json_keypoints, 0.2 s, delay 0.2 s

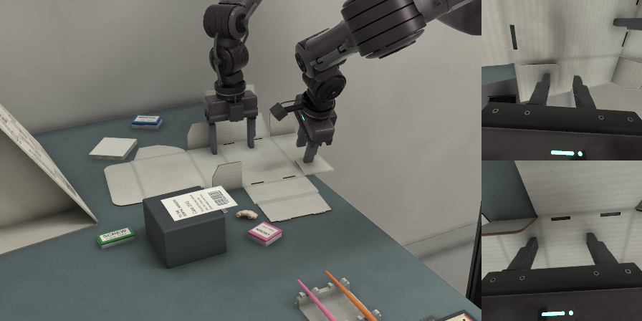R 512 -180 15, 0 0 -100, -98 -18 0, 77. L 364 -92 31, 6 -42 -91, 14 -90 42, 35. Base. Camera 650 1084 614, -11 -89 -45, -99 14 -3
{"right": {"points": [512.1, -179.0, 134.7, 560.0, -171.0, 14.8, 464.6, -188.1, 14.7]}, "left": {"points": [355.9, -41.8, 139.7, 367.5, -116.5, 42.5, 359.8, -66.9, 19.2]}, "base": [0.0, 0.0, 0.000]}

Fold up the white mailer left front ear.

{"right": {"points": [509.8, -179.2, 121.9, 557.8, -171.0, 1.9, 461.7, -187.6, 2.0]}, "left": {"points": [351.8, -10.7, 183.3, 362.7, -81.8, 83.4, 354.8, -31.5, 62.0]}, "base": [0.0, -0.1, 0.000]}
